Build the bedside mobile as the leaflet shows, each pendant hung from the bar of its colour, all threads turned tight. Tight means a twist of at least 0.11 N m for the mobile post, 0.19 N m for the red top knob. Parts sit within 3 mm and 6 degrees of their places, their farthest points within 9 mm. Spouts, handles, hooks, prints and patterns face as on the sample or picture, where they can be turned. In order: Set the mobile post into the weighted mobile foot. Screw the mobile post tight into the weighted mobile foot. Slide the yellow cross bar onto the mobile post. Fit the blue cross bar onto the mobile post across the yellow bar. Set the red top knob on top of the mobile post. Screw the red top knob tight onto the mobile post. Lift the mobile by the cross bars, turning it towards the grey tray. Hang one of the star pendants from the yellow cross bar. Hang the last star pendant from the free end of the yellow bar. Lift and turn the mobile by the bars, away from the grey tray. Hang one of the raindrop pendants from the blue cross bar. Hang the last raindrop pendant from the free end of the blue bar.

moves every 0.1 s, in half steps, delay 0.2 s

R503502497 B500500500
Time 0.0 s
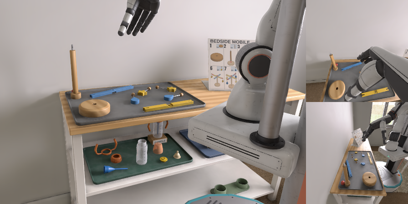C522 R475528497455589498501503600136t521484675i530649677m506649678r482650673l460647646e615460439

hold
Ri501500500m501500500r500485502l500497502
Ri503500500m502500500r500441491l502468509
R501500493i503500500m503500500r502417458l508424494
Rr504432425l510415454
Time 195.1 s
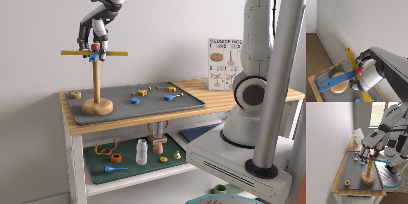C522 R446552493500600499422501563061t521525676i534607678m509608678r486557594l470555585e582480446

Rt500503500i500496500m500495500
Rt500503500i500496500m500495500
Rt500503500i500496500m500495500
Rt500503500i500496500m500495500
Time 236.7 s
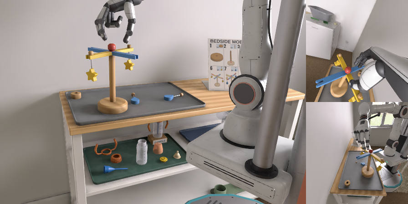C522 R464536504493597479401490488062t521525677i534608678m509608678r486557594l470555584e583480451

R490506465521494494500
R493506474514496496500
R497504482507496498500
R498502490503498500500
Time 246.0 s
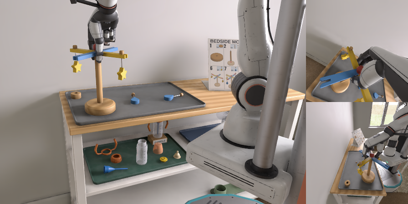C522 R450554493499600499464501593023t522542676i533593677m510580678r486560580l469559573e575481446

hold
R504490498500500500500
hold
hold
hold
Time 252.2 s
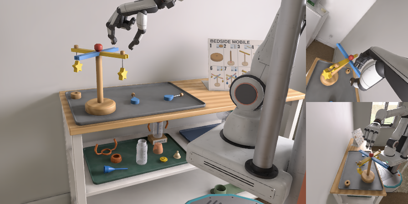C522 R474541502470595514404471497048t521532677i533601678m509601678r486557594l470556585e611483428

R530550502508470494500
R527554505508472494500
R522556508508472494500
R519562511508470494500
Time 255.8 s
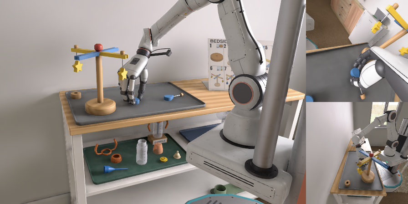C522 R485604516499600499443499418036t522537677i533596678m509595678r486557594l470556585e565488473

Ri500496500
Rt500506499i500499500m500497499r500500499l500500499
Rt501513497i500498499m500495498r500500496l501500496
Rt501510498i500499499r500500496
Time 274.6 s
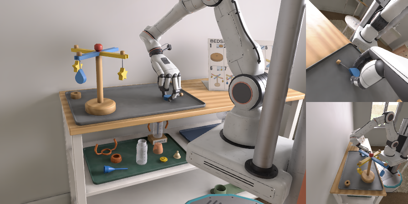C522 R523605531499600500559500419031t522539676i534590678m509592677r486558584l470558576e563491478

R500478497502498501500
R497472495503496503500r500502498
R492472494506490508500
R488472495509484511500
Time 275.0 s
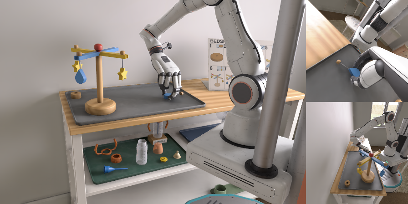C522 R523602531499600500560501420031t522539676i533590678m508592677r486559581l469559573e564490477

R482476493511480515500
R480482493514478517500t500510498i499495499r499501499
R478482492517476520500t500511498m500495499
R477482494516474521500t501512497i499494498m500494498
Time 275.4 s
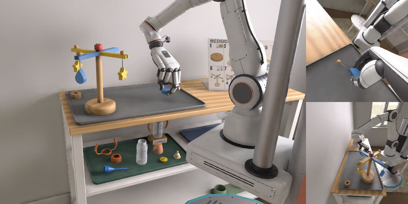C522 R519596531489599507569513429031t522539676i533590678m508592677r486560580l469559573e569486468

R477484494515474520500t501513497m500493498
R478484495515474520500
R478484492516476521500
R478484492517476520500
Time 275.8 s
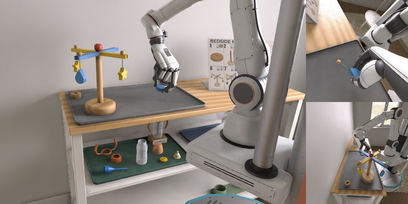C522 R513593530474596514577529443030t521539676i533589678m509592678r485561579l469559573e574483461

R477484494517474520500
R478484495515474520500
R478484495515474520500
R478484495516476521500
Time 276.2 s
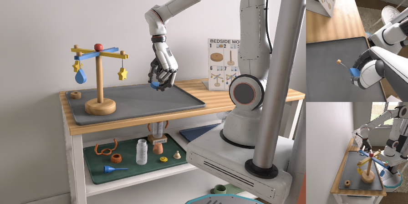C522 R507590530457588519580547463030t521539676i533589677m509592678r485561579l469559573e582480452

R478484495516476521500
R478484495517474520500
R477486496516474518500
R477486496516476518500
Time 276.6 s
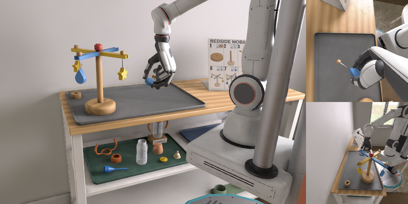C522 R501586530440578518576563484030t521539676i533589677m509592678r485561579l469559573e589480445

R478486498516476521500
R480486496516474521500
R478486498515474520500
R477486496515474520500
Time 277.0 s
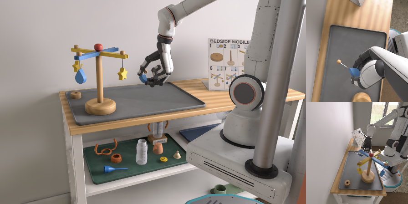C522 R495583530426566514567574507030t521539676i533589677m509592678r485561579l469559573e595480440

R476488498516474521500
R477486499516476521500
R478486498517476520500
R478488498516476518500
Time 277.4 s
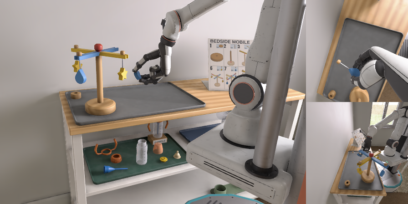C522 R488579529415552505551581528030t521539676i533589677m509592678r485561579l469559573e598480436

R477488499515474520500
R476488501516474521500
R480490499516476521500
R483492499515478520500
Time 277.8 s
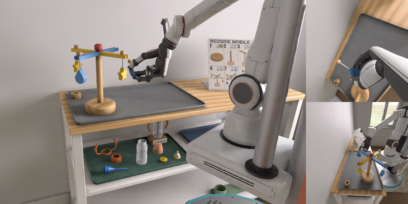C522 R482576529408539494532583546030t521539676i533589677m509592678r485561579l469559573e597480436

R483492501515476520500
R484494500515476520500
R486494501516476521500
R487496500516476521500
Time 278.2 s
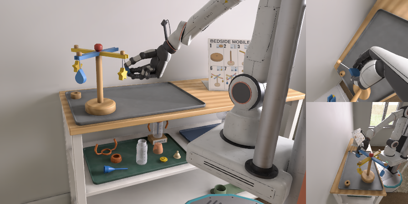C522 R477573529406527480510580559030t521539676i533589677m509592678r485561579l469559573e594480439

R490498499515476523500
R492498501516476524500
R493498502518476523500
R494498500516476521500
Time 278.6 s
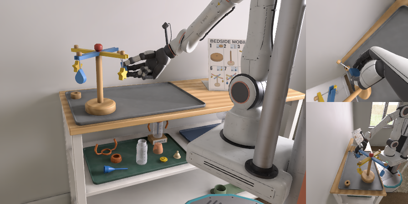C522 R474571528408516465487572568030t521539676i533589677m509592678r485561579l469559573e588480447

R494500500515476523500
R493498499515476523500
R493500499516476521500
R492498501516476521500
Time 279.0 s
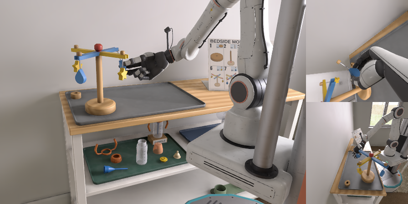C522 R472570528414506450463558572030t521539676i533589677m509592678r485561579l469559573e582481460

R492498501516476521500
R493498499516476521500
R491498498516476521500t501511498i500495499
R490498499516476521500t501513497i500494499
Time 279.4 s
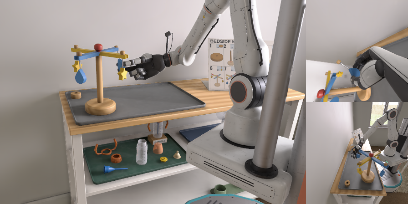C522 R470569528424501435442542570030t521539676i533589677m509592678r485561579l469559573e577486473

R490498499516476521500
R492498501513476522500
R491496498513476522500
R491496498515476520500
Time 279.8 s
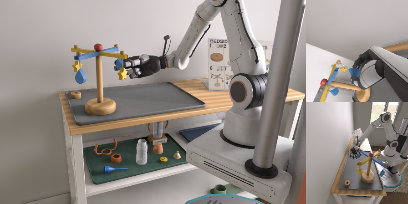C522 R468569528437499422424523561030t521539676i534589678m509592678r485561579l469559573e571492485

R491496498514480517500
R493498499510486513500
R497498497505490509500t500508498i499497499m500495498l500500499
R500500497503494505500
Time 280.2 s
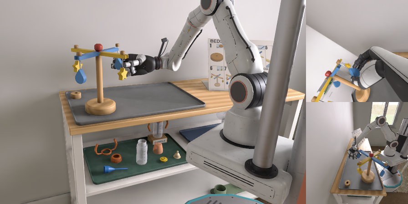C522 R467568528451500413413505549030t521539676i534589678m509592678r485561579l469559573e566499494

R500500497503496503500
Rt501509498l501500500
R503500497
hold
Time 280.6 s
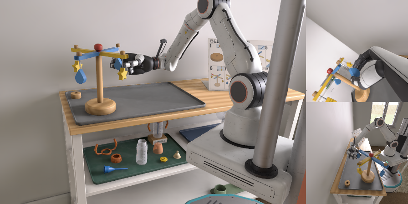C522 R466568528457501410410499543031t521538676i534589678m509592678r485561579l468559572e564502497

hold
R500500494499502502500
R498498490
R496498483499502502500
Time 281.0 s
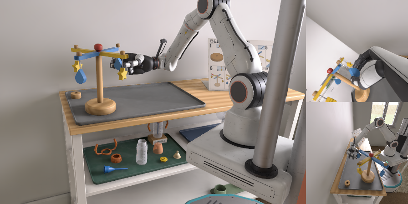C522 R466568528457501410410499543031t521538676i534589678m509592678r485561579l469559572e564502497

R494498479500502503500
R494500476
R494500476
R494500479
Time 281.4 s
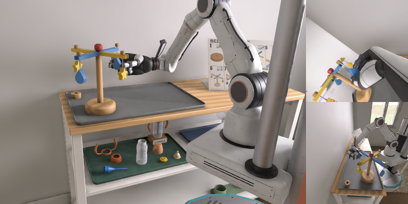C522 R465567525455499411411498545031t521538676i534589678m509592678r485561579l469559572e564501496

R494502482
R497502487
R499504492
R501504496
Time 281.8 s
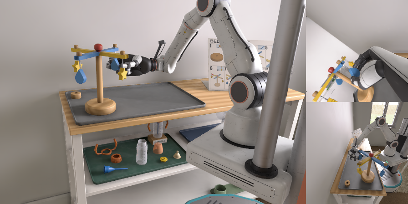C522 R463567521455499411411497545031t521538676i534589678m509592678r485561579l469559572e563500494

hold
R503502497
R503502497500500500500
hold
hold
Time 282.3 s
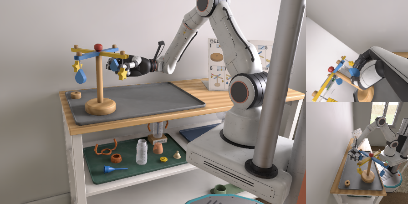C522 R463568521455499411411497545031t522538676i534589678m509592678r485561579l469559572e563500494

Rt500505499i500498499m500497499
Rt500501500i500499500m500499500l500500501
Rt500499500i500501500m500501500l500500501
Rt500498500i500502500m500502500l501500500
Rt500498500i500503500m500502500l501500500
Rt500498500i500503500m500503500
Rt500493500i500510500m500508500r500499502l500499502
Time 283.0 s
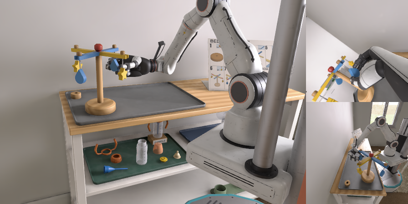C522 R463568521455499411411497545035t522536677i534591678m509593678r485561579l468559572e563500494

Rt500490500i500513500m500512500r501497509l501497507
Rt499493500r500499507l501498504
Rr500499504l501498507
Rr500497505l501499506
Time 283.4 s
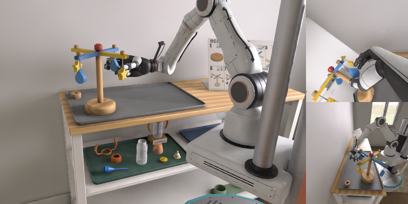C522 R463568521455499411411497545054t522528677i534603678m509604678r486558585l469557577e563500494

Rr500497505l501499506
hold
Rr500501502
Rr500501502
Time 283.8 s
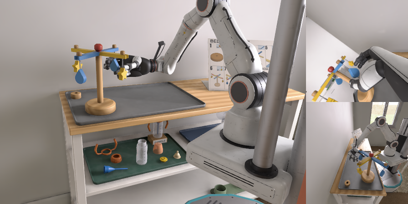C522 R463568521455499411411497545058t521527677i534606678m509607678r486556591l469555584e563500494

Rr500501502
hold
R503500500
R505500504
R509500511
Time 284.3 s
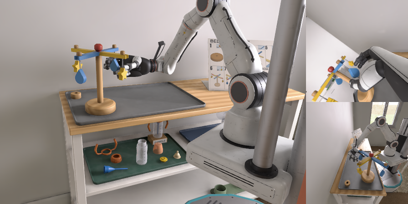C522 R463568521455499411411497545058t521527677i534606678m509607678r486557594l469555584e563500494

R516500521
R523498532
R526494537
R528488544
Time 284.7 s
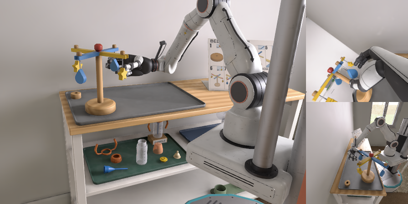C522 R465568525455499411411497545058t521527677i534606678m509607678r486557594l469555584e563501495

R527480549
R525476547
R522476539
R517482530
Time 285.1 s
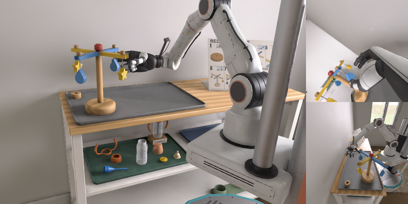C522 R471565535455499411411497545058t521527677i534606678m509607678r486557594l470555584e566503499

R511488517
R508494506
R504496501
hold
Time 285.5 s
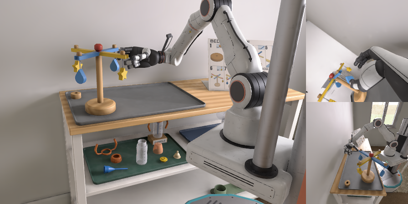C522 R474561542455499411411497545058t521527677i534606678m509607678r486557594l470555584e568504501

hold
hold
R504496493503500500500t500505500i500495500m500495500
R505488488508498499500t500511500i500490500m500489500
R508476481517496496500t500512500i500488500m500488500
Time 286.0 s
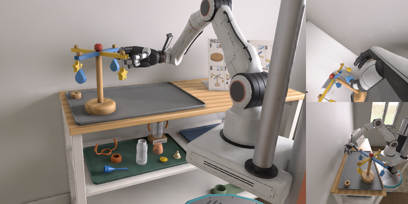C522 R474561542455499411411497545058t521527677i534606678m509606678r486557594l470555584e568505501

R509464474525494495500t500501500i500498500m500498500
R513454466531494494500t500503499i499498499m500498499r500500499l501500499
R512448463534492494500t500501500i500498500m500497500r500500501l501500500
R514446462535492493500t500503500i500496500r500500501
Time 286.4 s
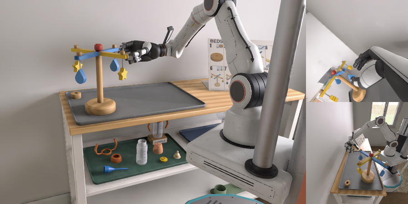C522 R475556537458513410409493542039t521536677i534596678m509597678r486557594l470555584e570500496

R515448460538492492500t500503500m500497500l500500501
R513448459536492494500t500502500i499500500r500500499
R511448459535490493500t501506499i499498500m500497499r500501497l500501498
R510452457535490493500t500499500i500501500m500501500r500501500l501500500
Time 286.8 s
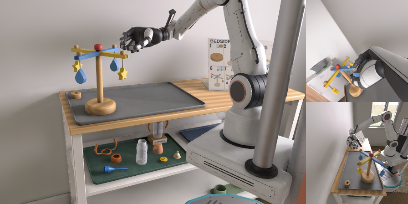C522 R478546530464538415407488535032t521539676i534593678m509592678r486557594l470555585e575490482

R509460455535490493500t500503500i500498500m500498500r500500499l501500499
R506464450535490493500t500499501i501500501m500501501r500500501l500500501
R501470446535490493500t500503500i500499500m500499500
R498478446535492493500t500499500m500501500r500500501l500500501
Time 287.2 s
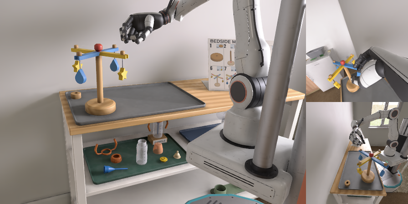C522 R480538521472562426404485524028t522542676i533592678m509591678r486557593l470556584e579484468

R495484444533492491500
R493488440533490491500
R490492437535490493500
R489496436535492493500
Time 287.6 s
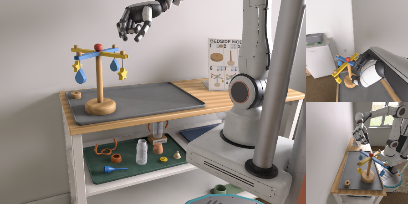C522 R480535510481580443402487515029t522542676i533591678m509592678r486557594l470556585e585480454

R490498434533492491500
R488498433535490490500
R488500433536490491500
R489498436535492493500
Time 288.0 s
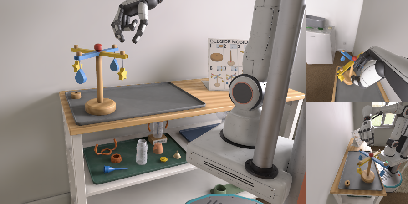C522 R478535498490593465401491505029t522541676i533591678m509592678r486557594l470556585e592480442

R490498437532492493500
R491500445528492495500
R492500454521494497500
R496500468515496497500
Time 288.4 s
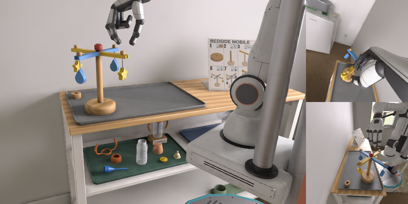C522 R476536487498599489400497497029t522541676i533591678m509592678r486557594l470556585e601481436

R498500477
R500502487503498500500
hold
hold
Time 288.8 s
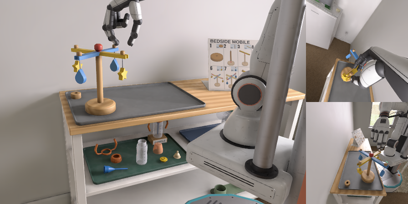C522 R475536482499600499400499494029t522541676i533591678m509592678r486557594l470556585e606481436

hold
hold
R501500493
R501500490
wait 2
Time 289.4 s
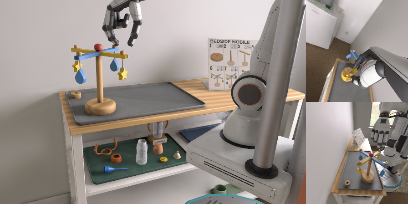C522 R475536482499600499400499494029t522541676i533591678m509592678r486557594l470556585e606481436

hold
R500502494
R500508494
R500516494
R502520494
R502524494
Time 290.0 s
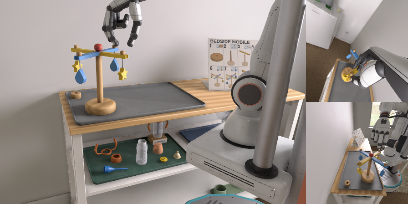C522 R475537482499600499400499494029t522541676i533591678m509592678r486557594l470556585e606481436

R501524493t500502500i500498500m500498500
R500516494t500504500i500496500m500495500
R501510493t500504500
Rt500504500i500496500m500495500
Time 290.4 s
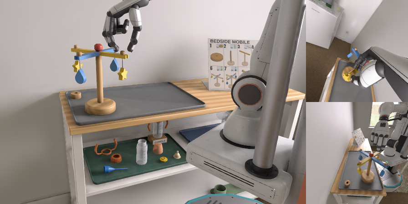C522 R475542482499600499400499494028t522542676i533591678m509591678r486557594l470556585e606481436

Rt500503500i500496500m500495500
R501500496t500503500i500496500m500495500
Rt499503500i500496500m500495500
Rt499503500i500496500m500495500
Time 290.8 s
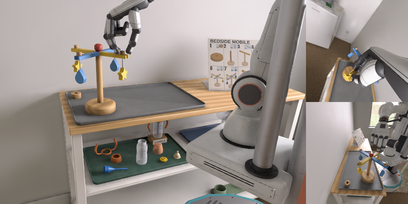C522 R475543481499600499400499494017t522547676i533586678m509585678r486557594l470556585e606481436

Rt500504500i500496500m500495500
Rt500499500i500495500m500499500
Ri500495500
Rt500504499i500500499m500498499
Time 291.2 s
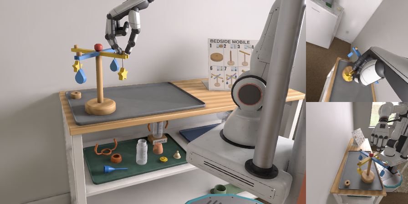C522 R475543482499600499400499494009t521549677i533581678m509579678r486557594l470556585e606481436

Rt501509498i500500499m500496498r500500497l501500498
Rm500497499r500500496l501500496
Ri499498499m500496498r500500496
Ri499497499r500500496l501501496
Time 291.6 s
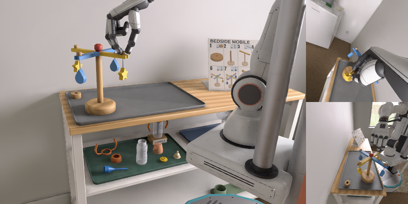C522 R475543481499600499400499494008t521550676i534580678m509579678r486557593l470556584e606481436

Rt500507498r500500496l501501496
Rr500500496
Rr500501496l500501497
Rt500508498r499501496l500501497
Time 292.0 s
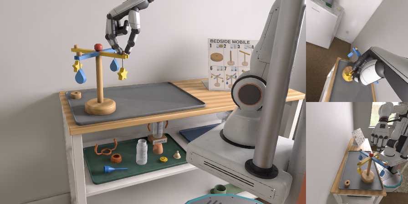C522 R475543481499600499400499494007t522551676i533580678m509578678r486557587l470557579e606481436

R502500494500496500500m499496498r499501496l500501497
R504500493500492500500i499497499l500501497
R504500493500492500500i499496499m500495498r500502498
R502500494501492498500
